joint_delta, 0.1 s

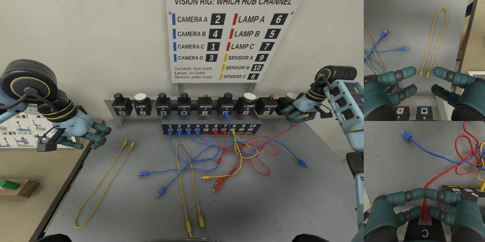R joints 63 55 -36 60 -120 107 80, 519 -514 161, 0 0 -100, -5 100 0, 0, tips 19 -5 107, 19 6 106, -19 12 108, -19 -11 107. L joints 86 80 -66 130 -77 106 142, 343 287 237, 0 0 -100, 0 100 0, 25, tips 19 21 109, 19 -21 109, -19 -21 109, -19 21 109. Torso joints 735. Base. Head 0 47. Camera 129 0 575, 69 0 -73, 0 -100 0

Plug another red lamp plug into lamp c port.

R526475488459482495486500t500510492i500485487m500483485r500516486 L499494498493497501499501t500500500i500500500m500500500r500500499
